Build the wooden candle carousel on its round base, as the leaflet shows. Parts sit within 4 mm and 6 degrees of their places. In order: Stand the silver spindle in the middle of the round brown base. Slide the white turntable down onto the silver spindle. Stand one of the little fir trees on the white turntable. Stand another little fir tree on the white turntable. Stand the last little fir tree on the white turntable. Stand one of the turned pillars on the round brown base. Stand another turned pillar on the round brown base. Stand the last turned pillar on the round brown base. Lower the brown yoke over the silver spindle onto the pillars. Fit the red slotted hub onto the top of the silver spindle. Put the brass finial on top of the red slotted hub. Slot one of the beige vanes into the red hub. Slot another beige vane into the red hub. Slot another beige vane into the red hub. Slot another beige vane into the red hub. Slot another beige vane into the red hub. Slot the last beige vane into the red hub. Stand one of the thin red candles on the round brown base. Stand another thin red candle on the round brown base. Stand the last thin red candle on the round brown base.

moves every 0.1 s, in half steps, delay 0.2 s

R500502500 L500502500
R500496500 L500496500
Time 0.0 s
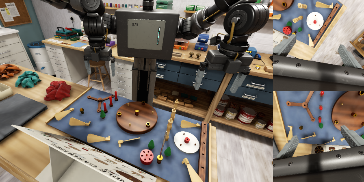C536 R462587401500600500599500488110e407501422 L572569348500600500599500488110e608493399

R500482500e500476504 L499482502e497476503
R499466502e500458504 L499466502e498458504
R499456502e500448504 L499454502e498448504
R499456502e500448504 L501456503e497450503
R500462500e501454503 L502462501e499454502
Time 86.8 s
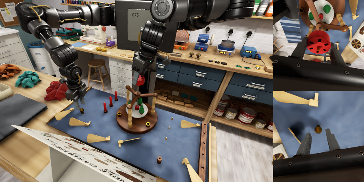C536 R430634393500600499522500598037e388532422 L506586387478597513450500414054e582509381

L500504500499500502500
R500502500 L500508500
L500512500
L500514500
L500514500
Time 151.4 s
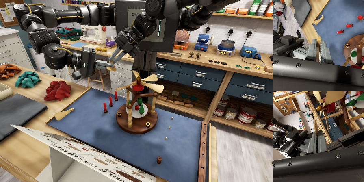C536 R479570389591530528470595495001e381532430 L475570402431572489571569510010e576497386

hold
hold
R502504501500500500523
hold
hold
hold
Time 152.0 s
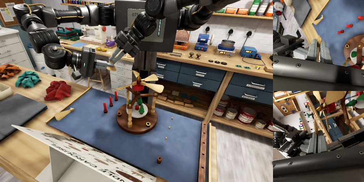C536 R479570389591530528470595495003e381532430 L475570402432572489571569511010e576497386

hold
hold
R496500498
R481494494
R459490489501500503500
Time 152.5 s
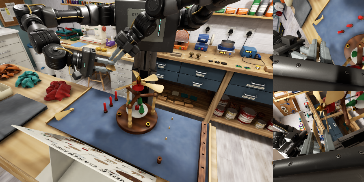C536 R479570389591530528470595495024e381532430 L475570402431572489571569510010e576497386

R435492484501502507500
R421504482501504513500 L503502499501500498500
R412542492504508532500 L515500489502500490500
R411578500506514548500e500434515 L532496474502500479500
R415596506506520559500 L551494461504500465500
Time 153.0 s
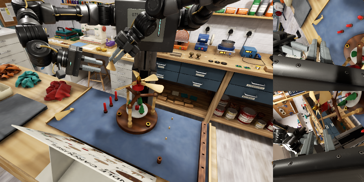C536 R462572386588540526459591498024e379525434 L476570401433574490573567510010e576496387

R421596508504524562500 L566492452506500450500
R424590510502526562500e496478514 L572488448507500442500
R423588507501530561505 L575488445509500437500
R426586506498532558500e493500512 L579496440510500435500
R427582504496534557500e492508510 L581508436508500438500
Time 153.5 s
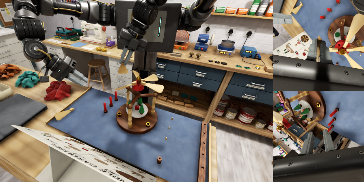C536 R442595388560579511420559515024e378517438 L493567389470595495594530513010e574482395

R427580504491536557500 L568534446506500459500
R427578504488536554500 L548558462501500481500
R425582503485538552500 L531564478
R422584504483538551500e499536491 L514548488
R424584505481534546500e500546489 L501526498500500500500
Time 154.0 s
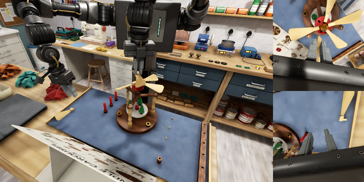C536 R422616389516598491411519541029e376521438 L508576378500600500599500514010e564483396

R427582504479530539500e499560493
R445566501484522528500 L497504503
R466548499488516519500
R486526496
hold
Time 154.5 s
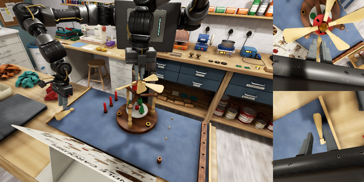C536 R406633389483596476420500560029e377534436 L507579378501600500599499514010e564485395

hold
hold
hold
L501502503
L502506505
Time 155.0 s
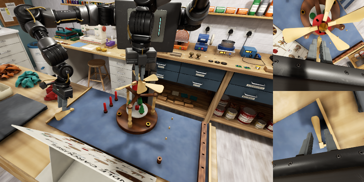C536 R405634389481595476420500560029e377535435 L508579377500600500599500514010e564485395

R502502501 L501508507
L501510507
L501512509498500499500
L501512507
L500512506
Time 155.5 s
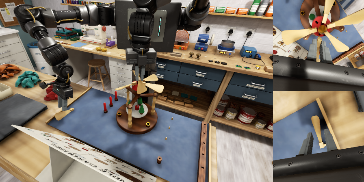C536 R406634389481595476420500560029e377535435 L508580379501600499599500514010e564486394

L501512503
L501514503
L502514501
L500512500
L500512500
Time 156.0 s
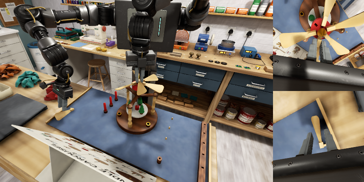C536 R406634389481595476420500560029e377535435 L508583380501600499599499514010e563487393

L500512500
L502512501500502500500
L500512500
L500512500
L500512500
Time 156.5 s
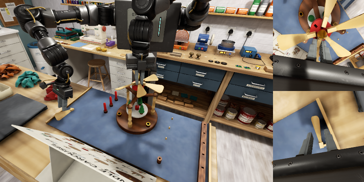C536 R406634389481595476420500560029e377535435 L508586380501600499599499513010e563489393

L500510500
hold
L502504501
hold
hold
hold
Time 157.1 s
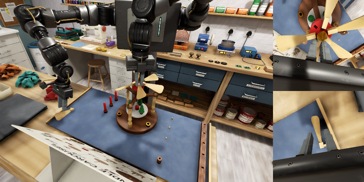C536 R406634389481595476420500560029e377535435 L508587380501600499599499513010e563490392

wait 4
R500522500
R503540499
R503548499
R501540498
R500524500
hold
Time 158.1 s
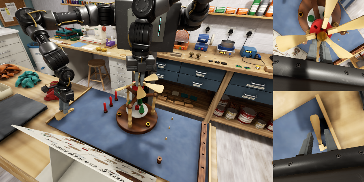C536 R406642389481595476420500560029e378540434 L508587380501600499599499513010e563490392

hold
R499502502500500500471
hold
R500504500
hold
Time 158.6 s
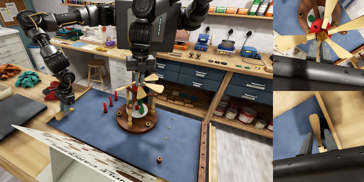C536 R406643389481595476420500560018e378541434 L508587380501600499599499513010e563490392

L500504500
hold
hold
hold
hold
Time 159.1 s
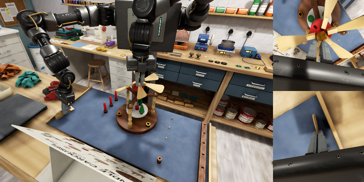C536 R406643389482595476420500560001e378541434 L508587380501600499599500513010e563490392

L500502500500500500510
L500502500500500500504
R499494502500498500500 L498494499
R506472502501496498500 L499476497
R528444501506490490500 L498458499
R560422506512480477500 L498444504
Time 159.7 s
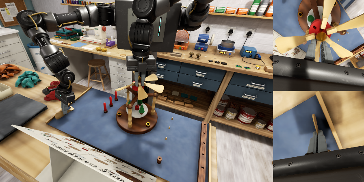C536 R406642389483595476420501560001e378539435 L508586380501600499599500513014e563489393

R586412508517468464500e491442516 L488434519498498506500
R597410506518462456500e490446520 L469430539495496513500
R599412502517458449500e492460518 L451442555491490527500e534460523
R595416505514458445500e493474517 L440464560486484544500
R594416504509458443500e494482515 L439478559483482556508
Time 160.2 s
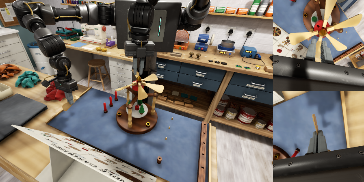C536 R425621390514598487410518540001e375528439 L504570385494600496599506515014e567479398

R592418504504460443500 L442490556484482558500
R591416501502462442500 L442492552488482560500
R588414502499464439500 L438492550490484554500
R588410502496466438500 L442494541492488544500
R590406503493470434500 L452498528495492533500
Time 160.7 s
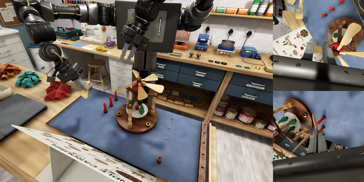C536 R448599391560580506420559511001e375527440 L488565399451584479580554526022e574482395

R592406502491474438500 L469502513498496521500
R594410502489480443500e507528488 L488502504
R586426501491486453500 L498502499
R568452504494490467500
R542478504497496481500
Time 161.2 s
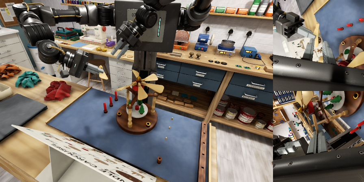C536 R471575392589541519460591491001e376534437 L479564404436572473566570528022e569485393

R518492503
R504500502500500496500
R500502500
hold
L500504500
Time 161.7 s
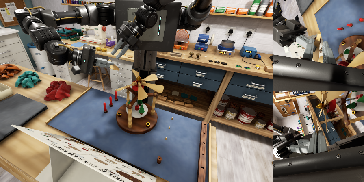C536 R478570393593530522472595488001e377537436 L479564404436572473566570528022e569485393

L488514497
L476526494498498499500
L473530491
L475528492
L487518495499500502500
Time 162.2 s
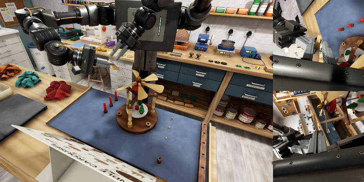C536 R479570393593530522472595488001e377537435 L476567403436572472566570528022e565488392

L498508499
hold
L502500501500500500478
hold
L498502499
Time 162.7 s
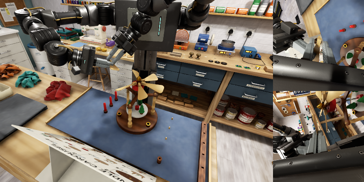C536 R479570393593530522472595488001e377537435 L474570402436571472566570528022e563490391

hold
hold
hold
R502502501500500500523
hold
hold
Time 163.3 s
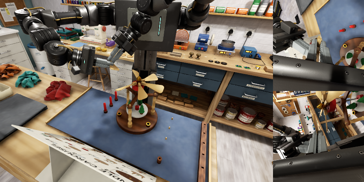C536 R478570393593530521472595488001e377537436 L474570402436571472566570528010e563490391

hold
hold
hold
R492500499
R480496496
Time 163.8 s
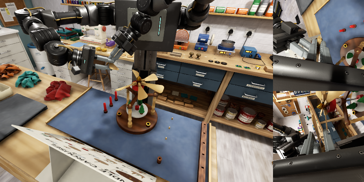C536 R479570393593530521472595488024e377537436 L474570402436571472566570528010e563490391

R464488492
R453478489
R456474490 L503502499504494502500
R470474494 L505502498513486501500
R486482496 L510502496523476503500
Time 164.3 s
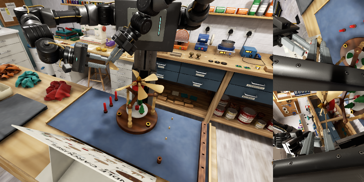C536 R470566391593530521472595488024e375534439 L474570402436571472565570529010e563490391

R496492498 L514502493533466505500
L516502492539456505500
L516502492543450505500
L514502493544448503500
L514504493544446503500e508486506
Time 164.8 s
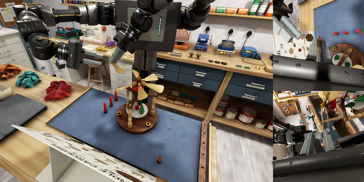C536 R468563390593530521472595488024e374533440 L477570401442577474546558567010e565490391

L513502495542444504500
L513502495540444504500
L513502495540444502500
L513504495540442502500
L514504493536440502500
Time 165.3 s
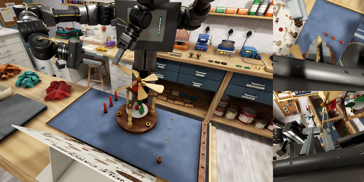C536 R468563390593530521472595488024e374533440 L480570399451585478503527596010e566489391

L513502495534440501500
L513502495535440499500
L512502496533440499500e500492504
L513502495532438500500e498492506
L513502495530436500500
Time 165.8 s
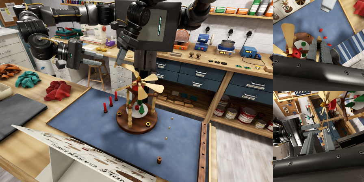C536 R468563390593530521472595488024e374533440 L484570397461591483451496587010e566490391

L513502495529436497500
L513502495528436496500
L511502494525436497500
L513502495523436497500
L513502495524434495500
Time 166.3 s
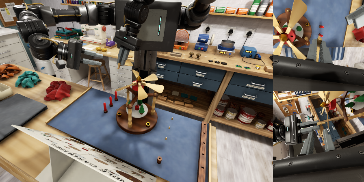C536 R468563390593530521472595488024e374533440 L487570396471595487412479543010e565491391

L513502495522434494500
L513502495520434493500e491494505
L513502495518434492500e491490507
L513502495516432492500e492478514
L515504495516432494500e492480514
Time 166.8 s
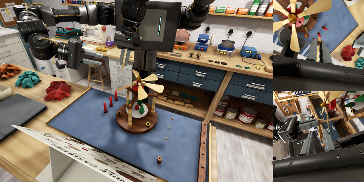C536 R468563390593530521472595488024e374533440 L490570394482598492403481482009e562491391

L516504494514432493500e491478516
L516504494513432490500e489480515
L516504492511432489500e488484512
L516504492508432490500e489482515
L520512489508440490500e494488508
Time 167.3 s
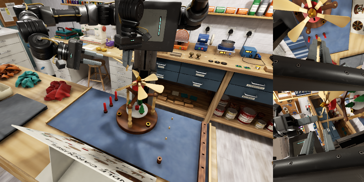C536 R468563390593530521472595488024e374533440 L494570393493600497432493427009e559488394

L525524487506452492500
L523534486502468494500
L515542491501484498500
L506536496
L500520500
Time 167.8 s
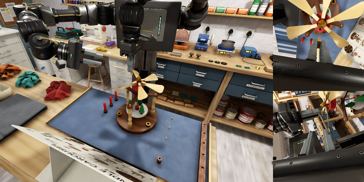C536 R468563390593530521472595488024e374533440 L499577390500600500463500407009e559491392

hold
hold
hold
L513510495
L521518491498498499500
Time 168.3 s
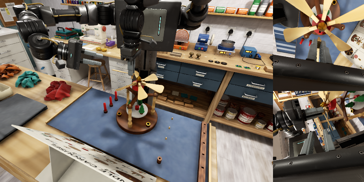C536 R468563390593530521472595488024e374533440 L499579390500600500463500407009e559492391

L516516492
hold
hold
hold
hold
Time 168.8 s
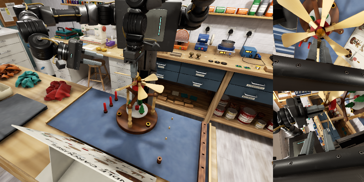C536 R468563390593530521472595488024e374533440 L502581388500600499464499407009e561493390

L502502501
L502506501
L502510501501500498500
L500512500
L500512500
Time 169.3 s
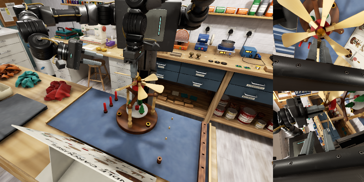C536 R468563390593530521472595488024e374533440 L502582389500600500464500407009e561494390

L500514500
L502514501
L502512501500502500500
L502512501500504500500
L499514502500504500500
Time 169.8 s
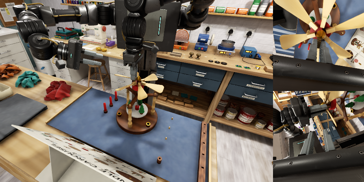C536 R468563390593530521472595488024e374533440 L502585389501600500463500407009e560496389

L499514502500504500500
L500512500
L500502500500500500500
hold
hold
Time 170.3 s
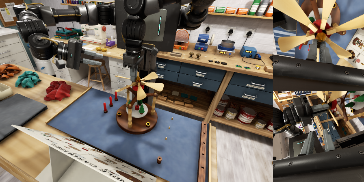C536 R468563390593530521472595488024e374533440 L502586389501600499461500408009e559497389

hold
L502502501
hold
hold
hold
L500502500500500500510
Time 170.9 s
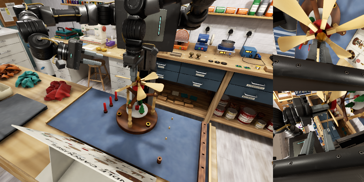C536 R468563390593530521472595488024e374533440 L502586389501600499461500408009e559497389

L500502500500502500505
hold
hold
hold
hold
L502502501499498502500
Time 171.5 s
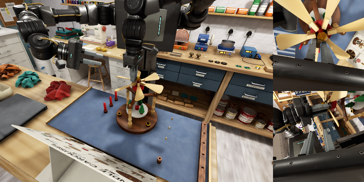C536 R468563390593530521472595488024e374533440 L502586389501600499460500408014e559497389

L502496501499496502500
L501490498499494502500
L501488498
L500490500
hold
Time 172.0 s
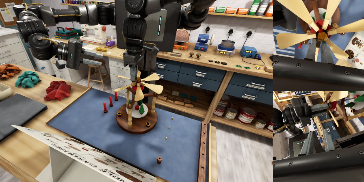C536 R468563390593530521472595488024e374533440 L502584388500600499463499407014e561496389

hold
hold
L502502501500500500493
hold
hold
